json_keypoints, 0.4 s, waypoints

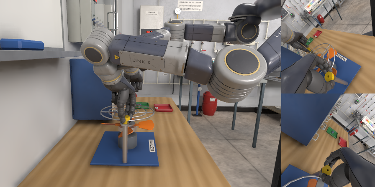R 577 -111 165, 0 0 -100, -8 -100 0, 20, tips 16 29 124, 24 63 124, 6 65 125, -10 42 57, -22 41 51. L 571 126 164, 0 0 -100, 35 94 0, 19, tips 15 -30 124, 23 -63 125, 5 -65 125, -10 -41 57, -21 -40 52. Base. Camera 522 693 359, 1 -98 -21, -100 -1 2
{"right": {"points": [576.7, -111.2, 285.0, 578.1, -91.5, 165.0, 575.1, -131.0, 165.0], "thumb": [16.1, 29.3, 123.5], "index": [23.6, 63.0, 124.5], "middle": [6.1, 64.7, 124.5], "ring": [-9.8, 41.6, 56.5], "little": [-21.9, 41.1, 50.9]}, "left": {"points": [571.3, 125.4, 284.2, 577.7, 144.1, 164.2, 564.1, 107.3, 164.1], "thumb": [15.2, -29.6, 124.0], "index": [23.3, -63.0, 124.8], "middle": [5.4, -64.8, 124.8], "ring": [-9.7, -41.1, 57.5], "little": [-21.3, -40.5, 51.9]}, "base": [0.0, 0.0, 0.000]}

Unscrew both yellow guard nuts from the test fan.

{"right": {"points": [574.9, -110.8, 285.5, 565.7, -102.9, 165.5, 583.8, -118.9, 165.5], "thumb": [16.4, 54.0, 114.6], "index": [21.8, 53.8, 121.2], "middle": [5.4, 52.4, 119.5], "ring": [-10.8, 43.8, 55.4], "little": [-21.6, 41.3, 50.4]}, "left": {"points": [570.3, 123.6, 284.4, 563.7, 134.0, 164.4, 576.7, 113.5, 164.4], "thumb": [16.7, -50.6, 116.9], "index": [22.5, -54.9, 122.5], "middle": [5.3, -54.7, 120.7], "ring": [-10.6, -42.5, 55.8], "little": [-21.5, -41.9, 50.4]}, "base": [0.0, -0.1, 0.000]}
